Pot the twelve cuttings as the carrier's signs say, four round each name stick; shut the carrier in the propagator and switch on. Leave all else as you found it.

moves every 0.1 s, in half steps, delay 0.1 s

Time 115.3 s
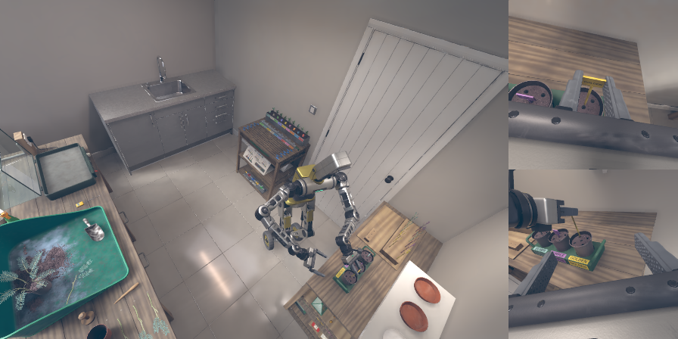C547 R645823364591526468467500406110e545792431 L702832361554550432421501439030e715821454

hold
L496508501
L496516501
L496524501
L498528501
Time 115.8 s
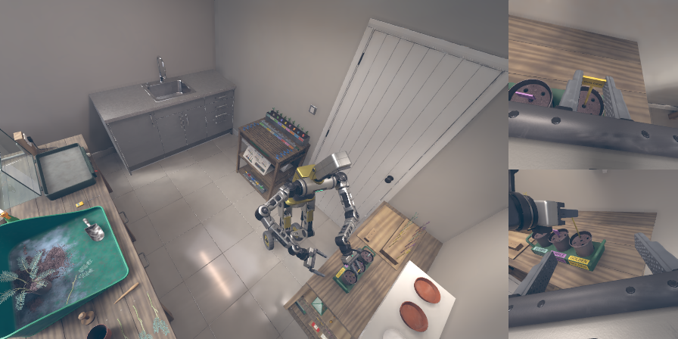C547 R645823364591526468467500406110e545792431 L702834361554550432421501439030e715821455

L500534500
L500540500
L500548500
L500552500
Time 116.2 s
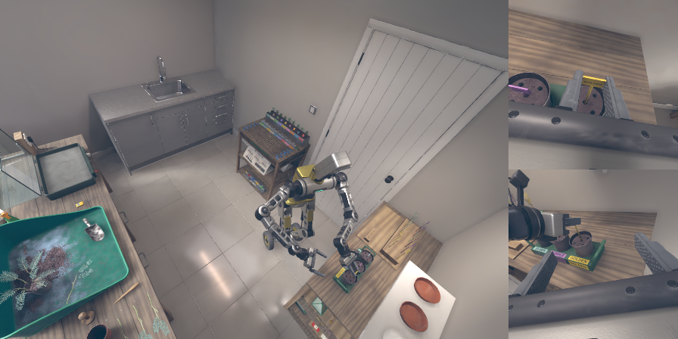C547 R645823364591526468467500406110e545792431 L702841361554550432421501439030e715825456

L500550500
L500546500
L500534500
L500524500
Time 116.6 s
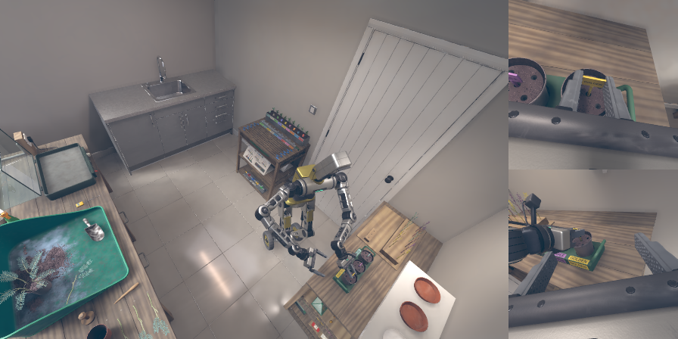C547 R645823364591526468467500406110e545792431 L702851361554550432421501439030e714829457

hold
hold
L500500500
hold
L500500500500500500510
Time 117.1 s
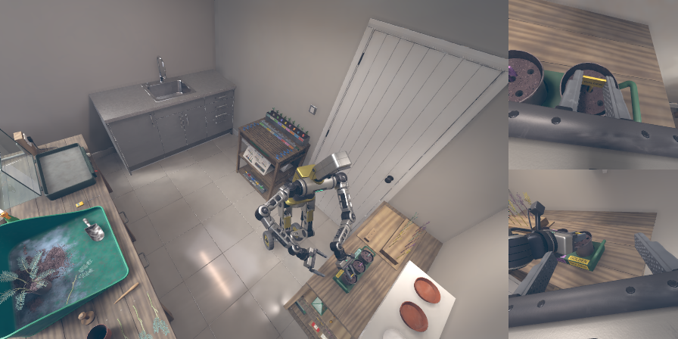C547 R645823364591526468467500406110e545792431 L702854361554550432421501439030e713830458

L500500500500500500505
hold
hold
hold
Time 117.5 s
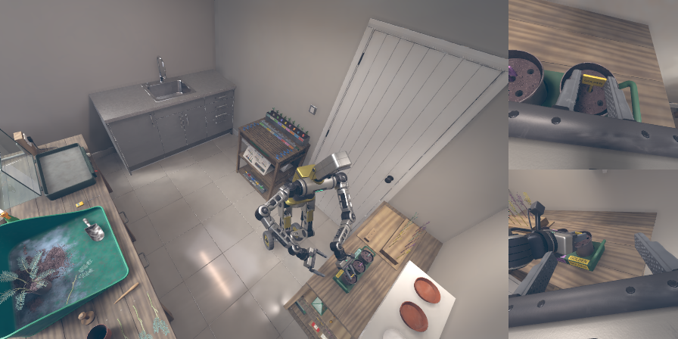C547 R645823364591526468467500406110e545792431 L702854361554550432421501439035e713830458

hold
L499498503
L493494509
L486486519
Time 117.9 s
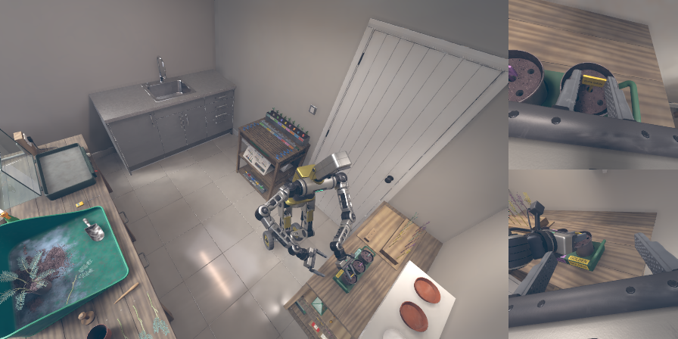C547 R645823364591526468467500406110e545792431 L702854361554550432421501439035e713830458

L472474537
L465464553
L480466564
L506472571
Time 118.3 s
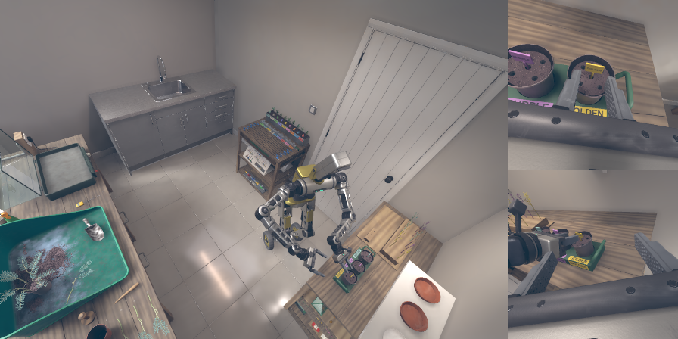C547 R645823364591526468467500406110e545792431 L696848370553550431421501439035e715831459

L542482574
L570492573501496502500
L585498574
L588500575500496500500
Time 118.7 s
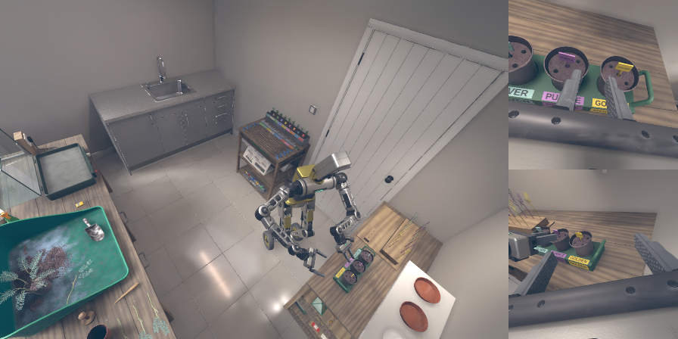C547 R645823364591526468467500406110e545792431 L706845386554550432422500438035e728835466

L588500575
L590500574500496500500
L589500572
L589500572500496500500
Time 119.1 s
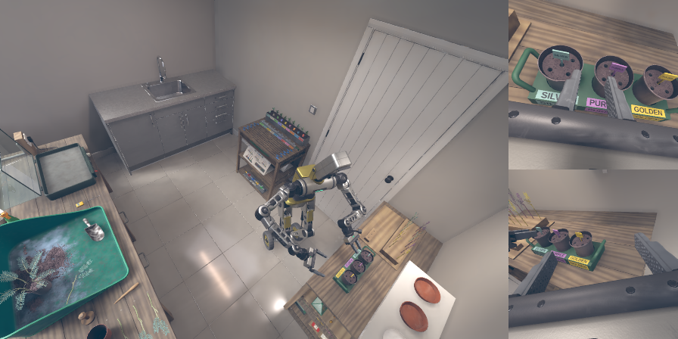C547 R645823364591526468467500406110e545792431 L724844401555550433423500437035e746837480

L593498567500494500500
L597496561499492498500
L601496555499490498500
L605496547499488496500
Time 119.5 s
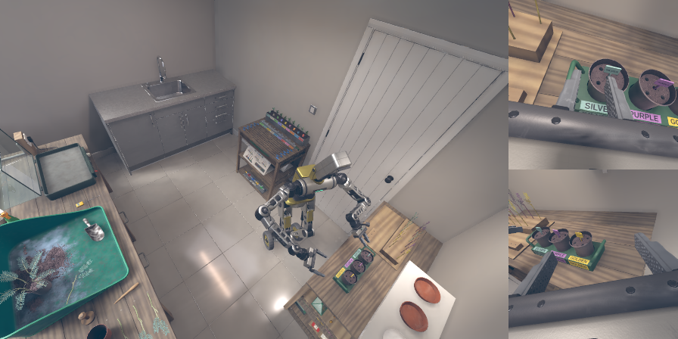C547 R645823364591526468467500406110e545792431 L745844415558549435425500433035e760834499

L609494541497488497500
L609494537496486495500
L609494537496486495500
L608496533496486495500
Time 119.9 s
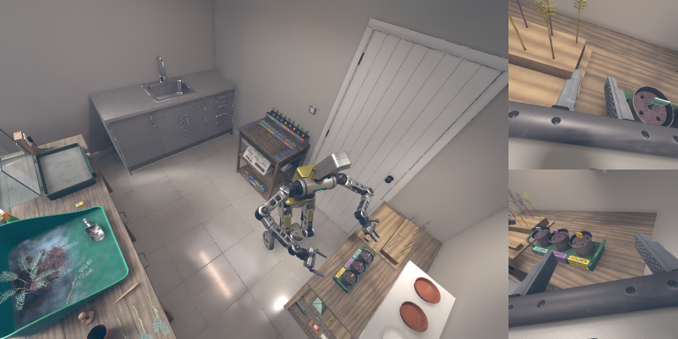C547 R645823364591526468467500406110e545792431 L768843424565546440432500427035e769825517

L604500524497488497500
L599506510497490497500
L583516493
L567522480499496498500
